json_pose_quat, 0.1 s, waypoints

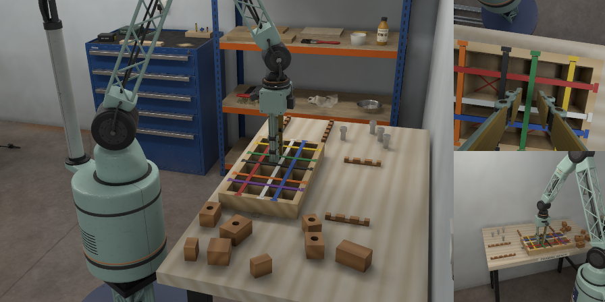R 426 -343 904, 0 0 -100, 91 42 0, 36. Base. Camera -787 -1360 1682, 62 65 -44, 71 -71 -4
{"arm": {"position": [0.426, -0.343, 0.904], "rotation": [0.002, 0.536, 0.844, -0.001], "gripper": 0.036}, "base": [0.000, 0.000, 0.000]}

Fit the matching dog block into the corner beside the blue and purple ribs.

{"arm": {"position": [0.417, -0.355, 0.932], "rotation": [-0.001, 0.541, 0.841, 0.000]}, "base": [0.000, 0.000, 0.001]}
